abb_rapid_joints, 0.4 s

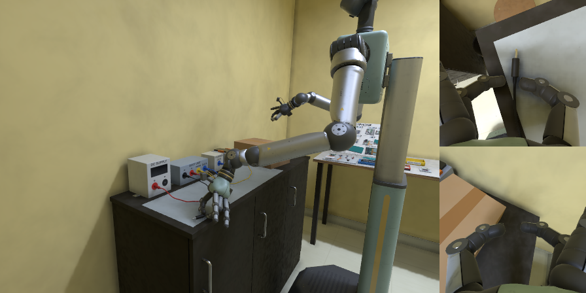R joints 2 40 -4 126 -43 -56 135, 588 -278 1138, 82 6 -57, 32 -87 37, 21, tips 0 -20 129, 23 102 129, 0 18 131, -23 103 129. L joints -13 33 12 81 3 -63 148, 394 684 865, 13 60 -79, 91 -39 -14, 19, tips 0 18 127, 23 -103 129, 0 -18 131, -23 -102 129. Torso joints 925. Base. Camera -95 1273 1270, 58 -79 -20, -81 -59 1
T_ROB_R: MoveAbsJ [2.3,40.3,-3.7,126.1,-42.8,-55.6,135.0], vmax, fine, tool0;
T_ROB_R: g_MoveTo 21.0;
T_ROB_R: Set_thumb [0.0,-20.2,129.1];
T_ROB_R: Set_index [23.0,102.4,129.4];
T_ROB_R: Set_middle [0.0,18.5,131.1];
T_ROB_R: Set_ring [-23.0,102.5,129.0];
T_ROB_L: MoveAbsJ [-12.7,33.2,12.3,81.0,3.4,-62.7,148.4], vmax, fine, tool0;
T_ROB_L: g_MoveTo 18.6;
T_ROB_L: Set_thumb [0.0,18.3,127.4];
T_ROB_L: Set_index [23.0,-102.5,129.3];
T_ROB_L: Set_middle [0.0,-18.0,130.6];
T_ROB_L: Set_ring [-23.0,-102.4,129.1];
Set_torso [924.7];
Set_base [0.0,0.0,0.0];

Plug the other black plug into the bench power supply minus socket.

T_ROB_R: MoveAbsJ [2.4,40.3,-3.7,126.1,-42.9,-55.7,135.0], vmax, fine, tool0;
T_ROB_R: g_MoveTo 21.6;
T_ROB_R: Set_thumb [0.0,-20.1,129.2];
T_ROB_R: Set_index [23.0,102.5,129.6];
T_ROB_R: Set_middle [0.0,18.0,131.2];
T_ROB_R: Set_ring [-23.0,102.3,129.3];
T_ROB_L: MoveAbsJ [-12.6,33.2,12.0,80.7,3.4,-62.6,148.4], vmax, fine, tool0;
T_ROB_L: g_MoveTo 9.8;
T_ROB_L: Set_thumb [0.0,14.2,129.1];
T_ROB_L: Set_index [23.0,-101.9,129.0];
T_ROB_L: Set_middle [0.0,-12.8,130.6];
T_ROB_L: Set_ring [-23.0,-102.9,128.6];
